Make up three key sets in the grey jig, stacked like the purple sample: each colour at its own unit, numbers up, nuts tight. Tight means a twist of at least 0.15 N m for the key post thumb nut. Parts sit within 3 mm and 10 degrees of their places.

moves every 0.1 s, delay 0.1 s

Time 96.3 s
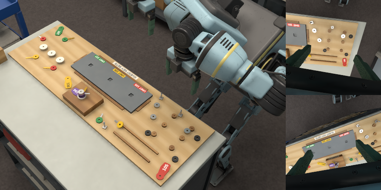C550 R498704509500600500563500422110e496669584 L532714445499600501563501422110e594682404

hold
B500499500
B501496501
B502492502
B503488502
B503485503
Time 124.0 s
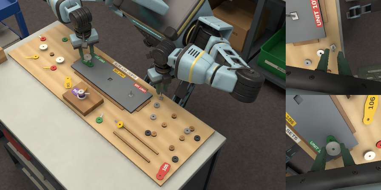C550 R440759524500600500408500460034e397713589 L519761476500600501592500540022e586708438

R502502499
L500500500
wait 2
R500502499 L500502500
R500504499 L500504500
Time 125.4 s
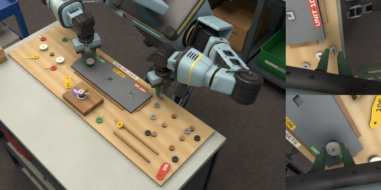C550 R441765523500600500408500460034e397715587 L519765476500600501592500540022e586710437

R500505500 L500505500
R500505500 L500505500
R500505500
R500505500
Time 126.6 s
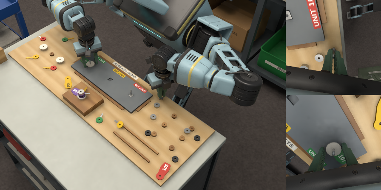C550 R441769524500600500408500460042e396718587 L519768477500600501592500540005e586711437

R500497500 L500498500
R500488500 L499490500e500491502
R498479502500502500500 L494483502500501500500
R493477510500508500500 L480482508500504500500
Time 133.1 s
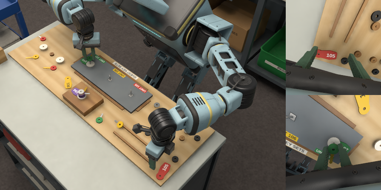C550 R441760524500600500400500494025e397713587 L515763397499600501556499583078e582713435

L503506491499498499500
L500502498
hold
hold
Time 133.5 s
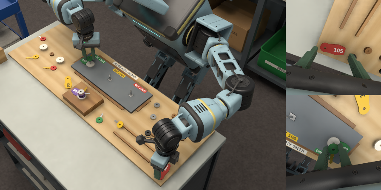C550 R441760524500600500400500494025e397713587 L517766391500600501552499585078e581715435

R500501500
R499503500 L499502500
R499504500 L499504499
R500505499 L499505499
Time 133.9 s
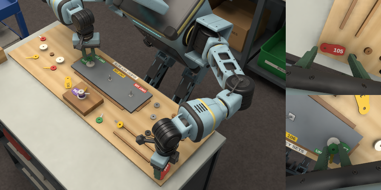C550 R441761524500600500400500494025e397713587 L517766391500600501552500585078e581715435

R500505499 L500506499500499500500
R500505500 L500506500
R500505500 L500505500
R500506500e500501500 L500505500
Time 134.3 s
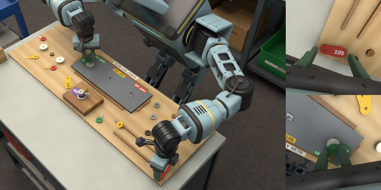C550 R441763523500600500400500494025e397714587 L517769391500600501552500586078e581716435

R500506500e500501500 L500505500
R500505500e500501500 L500505500
R500504500e499502501 L500505500
R500505500e499502501 L500506500
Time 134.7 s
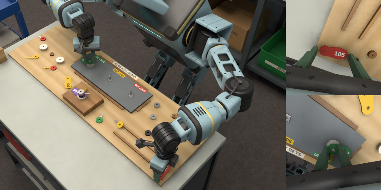C550 R441765523500600500400500494025e397715587 L517771391500600501552499586078e581717435

R500505500 L500505500
R500506500
R500505500
hold
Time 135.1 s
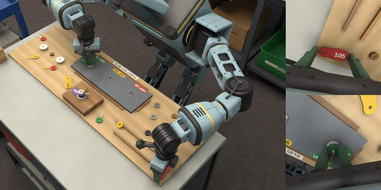C550 R441768523500600500400500494025e397716587 L517772391500600500552500586078e581717435

hold
R500500500500500500540 L500501500501500500485
R500500500500500500540
R500501500500500500540
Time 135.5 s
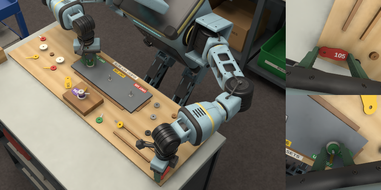C550 R441768524500600500400500494040e397716587 L517772391500600501552500586071e581717435

R500500500500500500534
R500500500
L500501501500500500490
hold
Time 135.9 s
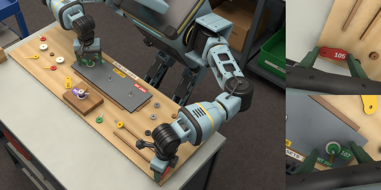C550 R441768524500600500400500494082e397716587 L517772391500600500552500586071e581717435

R500494500 L500496501
R500486500 L499488503500499500500
R498480497500493500500 L495483513500495500500
R493480492500483500500 L490485528500488500500
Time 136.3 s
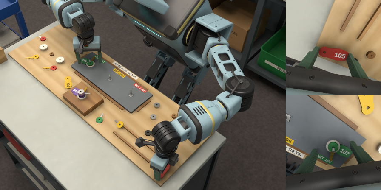C550 R441764523500600500400500493082e397715587 L516769392500600500550500586071e581716435

R488485487500474499500 L485489540500483500500e504491502
R484493483500467499500e502500493 L482492548500479499500
R482499481500463500500 L480493553500478499500
R482501481500462501500 L480494554500477500500
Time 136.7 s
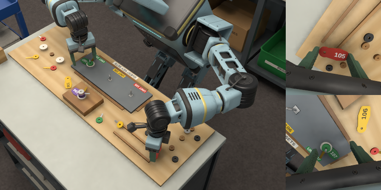C550 R435759517501600500412501453082e398714585 L510764411500600500525500597071e583713436

R482503481500462500500 L480493554501477500500e493489501
R482504481499462500500 L480494554501477500500
R482506481499462500500 L479494554500477500500
R483507481500462500500 L479494553500477500500
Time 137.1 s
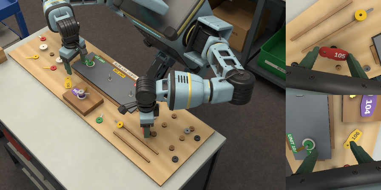C550 R427760509500600500452500412082e398717580 L501762434500600500491500600071e580709436

R483507481500462500500e503503489 L480493553501477500500e476484502
R484507482499464500500 L480493553500478500500e473483503
R487508486499471500500 L480494554500478501500e469481506
R491510491499481500500 L480494554500477501500
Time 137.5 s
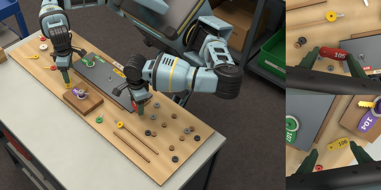C550 R420763501501600500504500400082e400719575 L492759458500600500459500591071e569703437

R495507495499490500500 L481496549501478500500
R498503498500496501500 L483500543501481500500
L488504533501486500500
R501500500500500500500 L492506523500490500500
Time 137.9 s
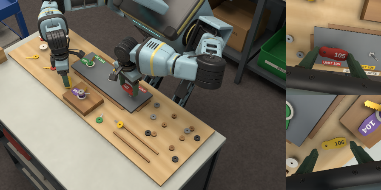C550 R418766499500600500518500402082e400721574 L485758478500600500433500574071e554695441

L495505512
R500500500 L498503504500498501500
hold
hold
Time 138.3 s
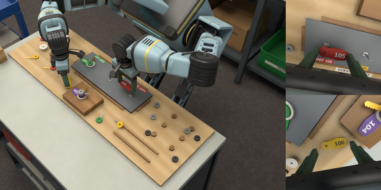C550 R418766499500600500518500402082e400721574 L483760483499600500428499569071e549694442

hold
R500501500 L500501500
R500503499 L500503500
R500505499 L500505500500499501500
R500506500 L500505500
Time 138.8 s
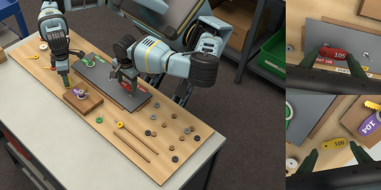C550 R418767499500600500518500402082e400721574 L483761483499600501428499569071e549695442

R500505500 L500505500
R500505500 L500505500
R500505500 L500505500
R500506500 L500505500
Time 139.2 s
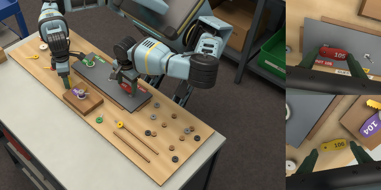C550 R418769499500600500518500402082e400722574 L483763483498600501427498569071e549696442

R500505500 L500505500
R500505500 L500505500
R500505500 L500505500e499499501
R500505500 L500505500
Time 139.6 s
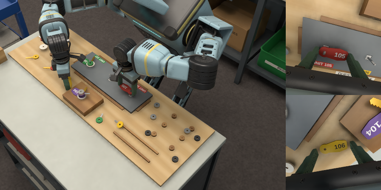C550 R418771499500600500518500402082e400723574 L483765483499600501427499569071e548697441

R500503500 L500504500
L500505500
R500501500 L500505500
L500505500
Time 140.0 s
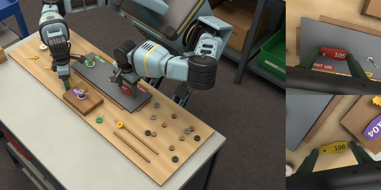C550 R418773499500600500518500402082e400724574 L483767483498600501427499569071e548697441

L500505500
L500505500
L499504500
hold
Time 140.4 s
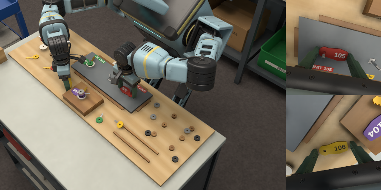C550 R418773499500600500518500402082e400724574 L483769483499600501427499569071e547698441

L500501500
hold
R500500500500499500482 L500501500500500500510
L500501500501500500508
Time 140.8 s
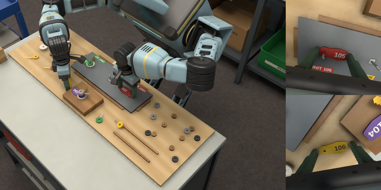C550 R418773499500600500518500402080e400724574 L483769483499600500428499569071e547698441

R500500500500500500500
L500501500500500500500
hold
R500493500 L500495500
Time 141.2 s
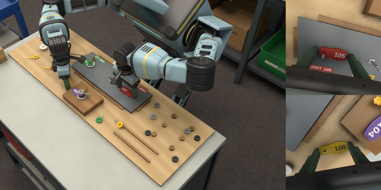C550 R418773499500600500519500402071e400724574 L483770483499600501428499569079e547698441

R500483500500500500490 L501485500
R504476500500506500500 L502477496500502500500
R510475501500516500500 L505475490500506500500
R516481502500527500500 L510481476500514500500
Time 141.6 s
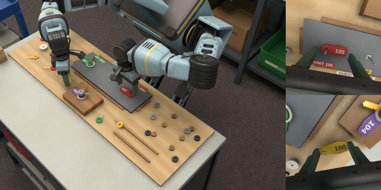C550 R419765499500600500512500401071e400721574 L483762482499600500429499571079e549696442

R521489503500536500500 L516491461500523500500e533509491
R523495503501540500500 L520499450500530500500e539514490
R524496503501541500500 L523503446500533499500
R524497504500542500500 L524506445500533499500
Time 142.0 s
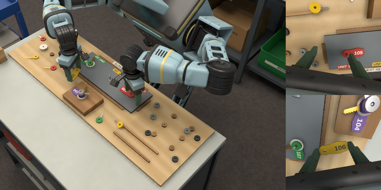C550 R429761500500600500459500409071e401717572 L491759464499600501459499591079e562699438

R524497504500542500500e503491497 L523508444500533500500
R524497503500542500500e505490493 L521509449500531500500
R524496503501542500500e505491493 L519509456499528500500
R524497504501542500500e505492493 L514509466499521500500
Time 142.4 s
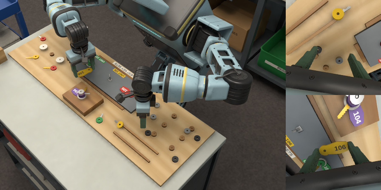C550 R439759502500600500413500451071e403714570 L500762441499600502506499600079e577708436

R524497504500542500500e506489493 L509509477500514500500
R524498504500542500500 L505506488500508500500
R524498503500542500500 L502502496
R524501503500542500500
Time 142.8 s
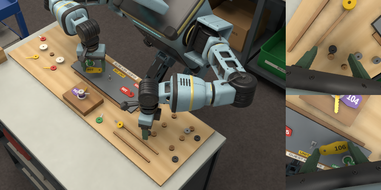C550 R450758503500600500401500512071e405709567 L504765432499600501524499597079e582712436

R523503503500541500500
R519505503500535500500
R515506502500526500500
R509504501500515500500
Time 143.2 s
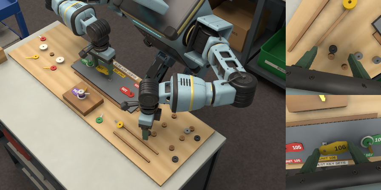C550 R459759505500600500422500563071e408707563 L504765432499600501524499597079e582712436

hold
hold
L500500500500500500460
R500502500500501500500 L500502500500500500460
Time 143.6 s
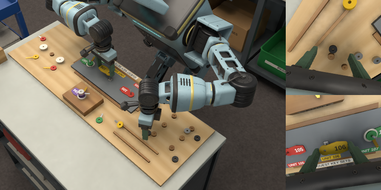C550 R461760505500600500428500569071e409706562 L504765432499600501524499597079e582712436

R501504500 L500504500500500500460
R501505500 L500505500500500500471
R501505500 L500505500
R500505500 L500506500
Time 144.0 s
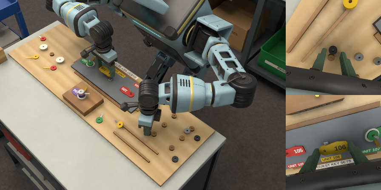C550 R461762505500600500428500570071e409707562 L504767432499600501524499597034e582712436

R500505500 L500506500
R500505500 L500505500
R500505500 L500505500
R500505500 L500505500
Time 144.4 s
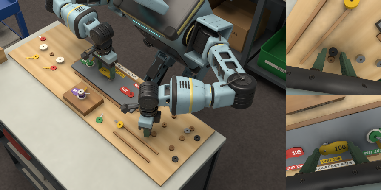C550 R461764505500600500428500570071e408708562 L504769432499600501524499597034e582713436

R500505500 L500505500
R500505500 L500505500
R500505500 L500505500
R500505500 L500504500
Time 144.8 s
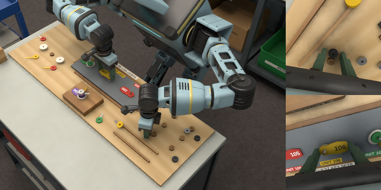C550 R461766505500600500428500570071e408709562 L504772432499600501524499597034e582714435

R500505500
R500505500
R500506500
R500506500
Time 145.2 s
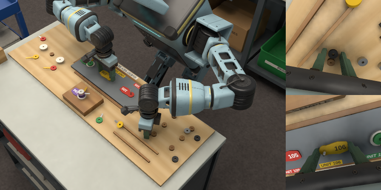C550 R461768505500600500428500570071e408710561 L504772432499600501524499597034e582714435

R500505500
R500503500
hold
hold
R500502500500501500510 L500501500500500500481
